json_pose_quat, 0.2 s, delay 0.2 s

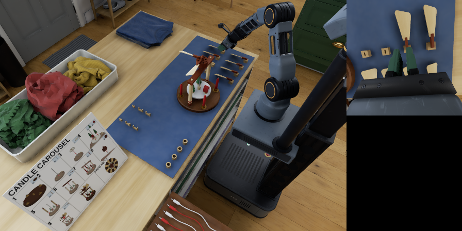R 482 -296 111, 52 0 -85, 2 -100 1, 13. Base. Camera 66 910 1083, 32 -50 -81, -84 -54 0
{"arm": {"position": [0.482, -0.296, 0.111], "rotation": [0.002, 0.963, 0.013, 0.270], "gripper": 0.013}, "base": [0.000, 0.000, 0.000]}

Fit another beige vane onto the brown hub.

{"arm": {"position": [0.481, -0.300, 0.107], "rotation": [0.005, 0.963, 0.000, 0.270]}}
